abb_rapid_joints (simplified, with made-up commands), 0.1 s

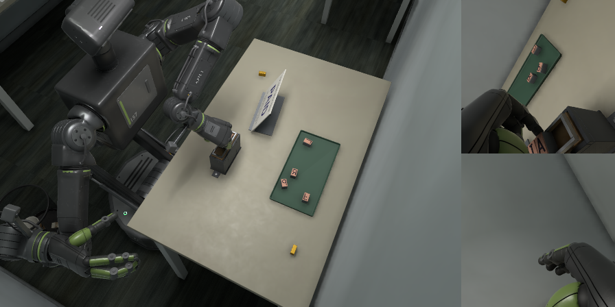R joints 33 49 47 114 -96 92 -116, 390 -414 367, 52 82 -24, 85 -49 17, 96, tips 15 -12 123, 21 106 124, 4 106 125, -13 107 122, -28 104 102. L joints 128 3 -113 117 87 -86 101, 380 22 111, -2 38 -93, -100 -2 2, 13, tips 15 -27 124, 15 -65 125, 7 -45 62, -10 -43 56, -22 -42 51. Torso joints 278. Base. Camera 715 -511 1079, -26 45 -85, 89 46 -3
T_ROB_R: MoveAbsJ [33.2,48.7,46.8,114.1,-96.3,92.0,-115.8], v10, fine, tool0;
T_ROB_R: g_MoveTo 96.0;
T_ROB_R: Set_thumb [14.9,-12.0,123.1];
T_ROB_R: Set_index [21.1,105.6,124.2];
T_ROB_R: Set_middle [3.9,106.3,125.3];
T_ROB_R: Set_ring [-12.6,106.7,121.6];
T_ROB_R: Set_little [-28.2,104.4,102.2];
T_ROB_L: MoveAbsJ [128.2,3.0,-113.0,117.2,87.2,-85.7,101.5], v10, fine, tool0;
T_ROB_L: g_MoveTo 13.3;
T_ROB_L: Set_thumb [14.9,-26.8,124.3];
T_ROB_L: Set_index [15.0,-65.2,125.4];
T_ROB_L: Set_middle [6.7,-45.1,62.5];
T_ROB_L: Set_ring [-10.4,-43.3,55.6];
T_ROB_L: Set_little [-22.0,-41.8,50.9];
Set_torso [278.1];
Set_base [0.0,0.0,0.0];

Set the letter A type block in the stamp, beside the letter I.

T_ROB_L: MoveAbsJ [128.3,3.0,-112.8,117.1,87.3,-85.8,101.4], v10, fine, tool0;
T_ROB_L: g_MoveTo 14.6;
T_ROB_L: Set_thumb [14.9,-24.8,124.3];
T_ROB_L: Set_index [14.9,-67.2,125.4];
T_ROB_L: Set_middle [6.7,-44.4,63.3];
T_ROB_L: Set_ring [-10.6,-43.7,55.4];
T_ROB_L: Set_little [-21.6,-41.8,50.8];
Set_base [0.0,0.1,0.0];
